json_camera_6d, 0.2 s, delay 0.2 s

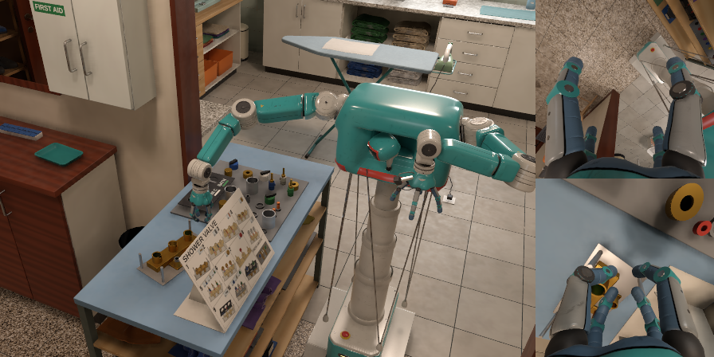R -254 147 2022, -3 83 55, 73 40 -56, 32, tips 0 -23 123, 22 0 123, 0 22 124, -22 0 123. L 463 79 1631, -2 83 55, -92 -24 32, 126, tips 0 73 123, 73 0 123, 0 -73 123, -73 0 123. Base. Camera 1348, 2 -83 -55
{"right": {"position": [-0.254, 0.147, 2.022], "rotation": [0.688, -0.384, 0.616, 0.726, 0.396, -0.563], "gripper": 0.032, "thumb": [0.000, -0.023, 0.123], "index": [0.022, 0.000, 0.123], "middle": [0.000, 0.022, 0.124], "ring": [-0.022, 0.000, 0.123]}, "left": {"position": [0.463, 0.079, 1.631], "rotation": [-0.401, 0.500, -0.768, -0.916, -0.237, 0.324], "gripper": 0.126, "thumb": [0.000, 0.073, 0.123], "index": [0.073, 0.000, 0.123], "middle": [0.000, -0.073, 0.123], "ring": [-0.073, 0.000, 0.123]}, "base": [0.000, 0.000, 0.000]}

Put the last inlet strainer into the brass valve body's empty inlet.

{"right": {"position": [-0.255, 0.148, 2.021], "rotation": [0.687, -0.386, 0.615, 0.726, 0.396, -0.562], "gripper": 0.032, "thumb": [0.000, -0.023, 0.123], "index": [0.022, 0.000, 0.123], "middle": [0.000, 0.022, 0.124], "ring": [-0.022, 0.000, 0.123]}, "left": {"position": [0.463, 0.079, 1.631], "rotation": [-0.400, 0.501, -0.767, -0.916, -0.237, 0.323], "gripper": 0.126, "thumb": [0.000, 0.073, 0.123], "index": [0.073, 0.000, 0.123], "middle": [0.000, -0.073, 0.123], "ring": [-0.073, 0.000, 0.123]}, "base": [-0.078, 0.000, -0.001]}
